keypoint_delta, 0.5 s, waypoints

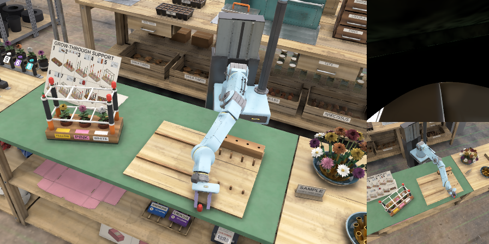R 111 1044 795, -10 55 -83, 99 0 -12, 37. Base. Camera 1064, 3 63 78, 100 -5 0

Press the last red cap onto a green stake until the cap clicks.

R500501501537499494466499503 B500500500
